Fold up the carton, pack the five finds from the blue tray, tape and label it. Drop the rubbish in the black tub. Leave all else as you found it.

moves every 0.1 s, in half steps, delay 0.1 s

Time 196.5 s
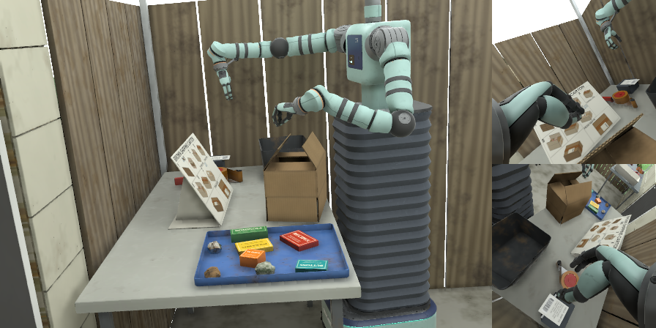C515 R476565829519592536497537407045t512510605i518568606m503569605e537519846 L526581709471582548584547471000t510463602i519459605m503457606e624582665

hold
B500500503
B499500512
B497500525
B495500538
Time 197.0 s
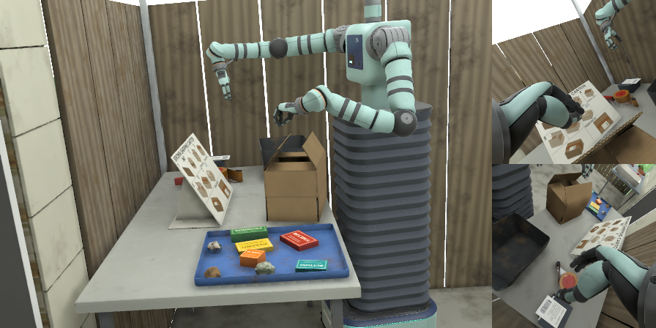C515 R475566825518592536500537407045t512510605i518568606m503569605e536520844 L528581706470582548585546474000t510463602i519459605m503457606e626582665

B494501549
B493501558
B492500565
B491500571
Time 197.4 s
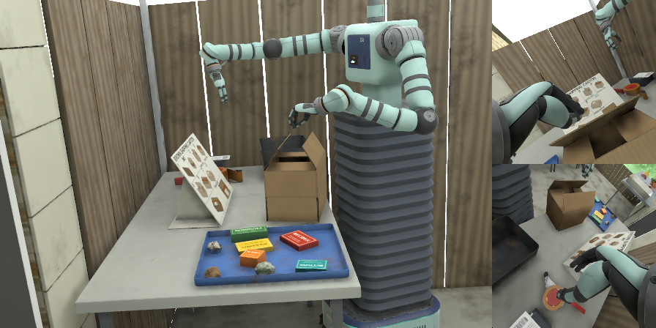C515 R470565800512592539515537408045t512510605i518568606m503569605e528520831 L541581692462582542588547488000t510463602i519459605m503457606e643582666

B491501574
B492501573
B492500570
B492500565
